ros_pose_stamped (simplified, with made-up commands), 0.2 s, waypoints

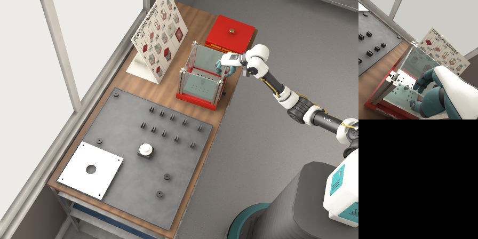R 602 -450 204, 10 -2 -99, 99 -4 11, 21, tips 15 29 125, 23 64 125, 6 64 125, -10 40 66, -21 39 59. Base. Camera 531 684 1583, 11 -51 -86, -94 -34 8
pose: {position: {x: 0.6016, y: -0.4502, z: 0.2039}, orientation: {x: 0.722, y: 0.690, z: 0.030, w: 0.044}}
gripper: {position: 0.0206}
thumb: {thumb_x: 0.0146, thumb_y: 0.0286, thumb_z: 0.1246}
index: {index_x: 0.0233, index_y: 0.0642, index_z: 0.1254}
middle: {middle_x: 0.0063, middle_y: 0.0643, middle_z: 0.1252}
ring: {ring_x: -0.0098, ring_y: 0.0400, ring_z: 0.0661}
little: {little_x: -0.0214, little_y: 0.0393, little_z: 0.0593}
base: {forward: 0.0000, left: 0.0000, turn_left: 0.000}

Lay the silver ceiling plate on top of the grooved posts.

pose: {position: {x: 0.6022, y: -0.4501, z: 0.2158}, orientation: {x: 0.722, y: 0.690, z: 0.030, w: 0.044}}
gripper: {position: 0.0209}
thumb: {thumb_x: 0.0146, thumb_y: 0.0287, thumb_z: 0.1245}
index: {index_x: 0.0233, index_y: 0.0643, index_z: 0.1254}
middle: {middle_x: 0.0063, middle_y: 0.0642, middle_z: 0.1253}
ring: {ring_x: -0.0098, ring_y: 0.0398, ring_z: 0.0660}
little: {little_x: -0.0212, little_y: 0.0393, little_z: 0.0595}
